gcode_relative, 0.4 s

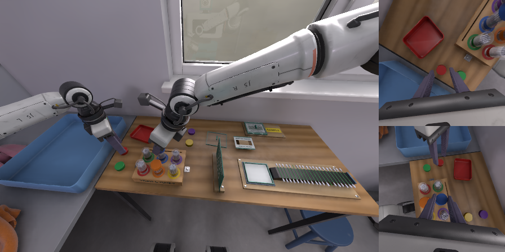R 423 125 113, 16 39 -91, 93 -37 0, 36. L 466 317 47, 5 -7 -100, -78 -62 0, 50. Base. Camera 152 4 489, 72 3 -70, 5 -100 0

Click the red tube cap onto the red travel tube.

T1 G91 G1 X-1.3 Y-0.2 Z-11.0 A0.0 B0.0 C0.0 S26.1
T2 G91 G1 X2.4 Y-0.5 Z-29.4 A0.0 B0.0 C0.0 S29.2
